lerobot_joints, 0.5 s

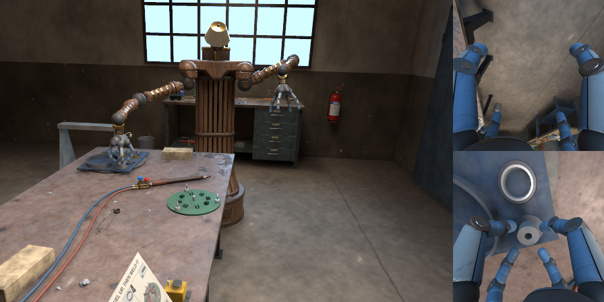R joints 62 76 -90 59 77 -83 -21, 727 -668 836, 0 0 -100, 95 31 0, 68, tips 0 -45 179, 43 0 178, 0 42 178, -42 0 178. L joints 96 116 -84 127 102 -65 -3, 549 479 1163, 32 4 -95, -75 62 -23, 195, tips 0 110 179, 110 0 179, 0 -110 179, -110 0 179. Torso joints 313. Base. Camera 2795 -123 1571, -95 8 -31, 7 100 3
{"right_j1.pos": 62.4, "right_j2.pos": 75.6, "right_j3.pos": -89.5, "right_j4.pos": 58.7, "right_j5.pos": 77.3, "right_j6.pos": -82.8, "right_j7.pos": -21.0, "right_grip.pos": 35, "right_thumb_x.pos": 0.0, "right_thumb_y.pos": -45.3, "right_thumb_z.pos": 178.6, "right_index_x.pos": 42.8, "right_index_y.pos": 0.0, "right_index_z.pos": 177.9, "right_middle_x.pos": 0.0, "right_middle_y.pos": 42.3, "right_middle_z.pos": 177.9, "right_ring_x.pos": -42.3, "right_ring_y.pos": 0.0, "right_ring_z.pos": 177.8, "left_j1.pos": 95.6, "left_j2.pos": 116.1, "left_j3.pos": -83.8, "left_j4.pos": 126.9, "left_j5.pos": 101.9, "left_j6.pos": -64.5, "left_j7.pos": -3.1, "left_grip.pos": 100, "left_thumb_x.pos": 0.0, "left_thumb_y.pos": 109.7, "left_thumb_z.pos": 178.8, "left_index_x.pos": 109.8, "left_index_y.pos": 0.0, "left_index_z.pos": 178.8, "left_middle_x.pos": 0.0, "left_middle_y.pos": -109.8, "left_middle_z.pos": 178.8, "left_ring_x.pos": -109.8, "left_ring_y.pos": 0.0, "left_ring_z.pos": 178.8, "t1.pos": 313.3, "forward.pos": 0.0, "left.pos": 0.0, "turn_left.pos": 0.0}

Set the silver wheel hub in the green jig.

{"right_j1.pos": 61.8, "right_j2.pos": 73.6, "right_j3.pos": -89.8, "right_j4.pos": 56.9, "right_j5.pos": 76.0, "right_j6.pos": -81.0, "right_j7.pos": -21.9, "right_grip.pos": 38, "right_thumb_x.pos": 0.0, "right_thumb_y.pos": -47.1, "right_thumb_z.pos": 179.4, "right_index_x.pos": 47.7, "right_index_y.pos": 0.0, "right_index_z.pos": 178.9, "right_middle_x.pos": 0.0, "right_middle_y.pos": 46.8, "right_middle_z.pos": 179.0, "right_ring_x.pos": -46.8, "right_ring_y.pos": 0.0, "right_ring_z.pos": 178.9, "left_j1.pos": 95.6, "left_j2.pos": 116.2, "left_j3.pos": -83.7, "left_j4.pos": 126.9, "left_j5.pos": 101.9, "left_j6.pos": -64.6, "left_j7.pos": -3.1, "left_grip.pos": 100, "left_thumb_x.pos": 0.0, "left_thumb_y.pos": 109.7, "left_thumb_z.pos": 178.8, "left_index_x.pos": 109.8, "left_index_y.pos": 0.0, "left_index_z.pos": 178.8, "left_middle_x.pos": 0.0, "left_middle_y.pos": -109.8, "left_middle_z.pos": 178.8, "left_ring_x.pos": -109.8, "left_ring_y.pos": 0.0, "left_ring_z.pos": 178.8, "t1.pos": 312.7, "forward.pos": 0.0, "left.pos": 0.0, "turn_left.pos": 0.0}
